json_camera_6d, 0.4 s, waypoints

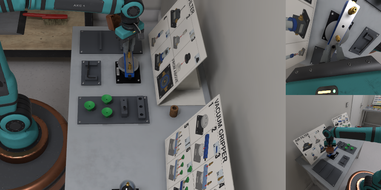R -57 -184 1873, -7 67 74, -75 46 -48, 17. Camera 1370, 7 -67 -74
{"arm": {"position": [-0.057, -0.184, 1.873], "rotation": [0.659, 0.587, -0.470, -0.749, 0.458, -0.478], "gripper": 0.017}}

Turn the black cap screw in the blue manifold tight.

{"arm": {"position": [-0.057, -0.185, 1.872], "rotation": [0.901, 0.361, -0.240, -0.428, 0.652, -0.625], "gripper": 0.017}}
